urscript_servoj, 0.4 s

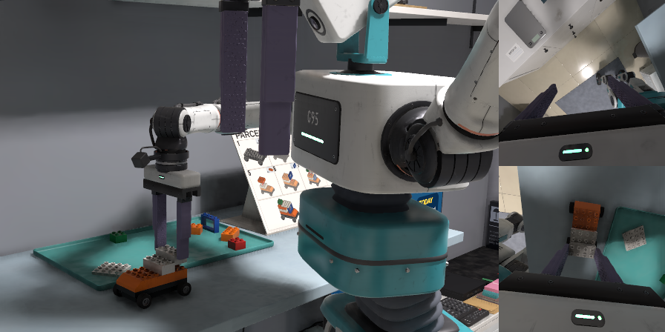R joints 65 72 -68 131 83 -93 29, 334 -288 89, 0 0 -100, 48 -88 0, 62. L joints -6 133 24 82 132 -107 10, 372 427 428, 0 0 -100, 0 -100 0, 128. Torso joints 388. Base. Camera 537 1010 507, -26 -95 -18, -96 27 2
servoj([1.1408, 1.2572, -1.1944, 2.2887, 1.4525, -1.6294, 0.5041]) # right
rq_move(131) # right
servoj([-0.1024, 2.3206, 0.4126, 1.4315, 2.3094, -1.8640, 0.1795]) # left
rq_move(0) # left
set_torso([0.388])
set_base([0.000, 0.000, 0.0000])

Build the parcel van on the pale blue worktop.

servoj([1.1243, 1.2546, -1.2041, 2.2861, 1.4295, -1.6120, 0.5031]) # right
rq_move(150) # right
